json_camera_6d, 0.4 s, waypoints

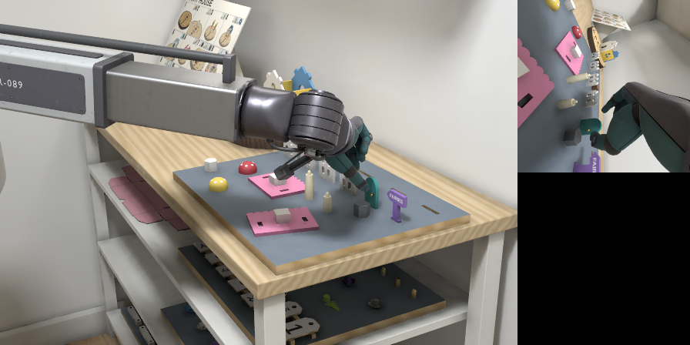R 164 3 1166, 56 64 53, -13 -56 82, 22, tips 15 19 122, 15 76 123, 7 36 87, -8 32 78, -18 32 70. Base. Camera 505, -3 -93 -36
{"arm": {"position": [0.164, 0.003, 1.166], "rotation": [-0.817, 0.529, 0.230, -0.134, -0.561, 0.817], "gripper": 0.022, "thumb": [0.015, 0.019, 0.122], "index": [0.015, 0.076, 0.123], "middle": [0.007, 0.036, 0.087], "ring": [-0.008, 0.032, 0.078], "little": [-0.018, 0.032, 0.070]}, "base": [0.000, 0.000, 0.000]}

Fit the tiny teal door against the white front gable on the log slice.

{"arm": {"position": [0.161, 0.007, 1.166], "rotation": [-0.638, 0.769, 0.041, -0.390, -0.368, 0.844], "gripper": 0.021, "thumb": [0.015, 0.019, 0.122], "index": [0.015, 0.075, 0.123], "middle": [0.007, 0.036, 0.087], "ring": [-0.008, 0.031, 0.077], "little": [-0.018, 0.033, 0.071]}, "base": [0.000, 0.000, 0.000]}
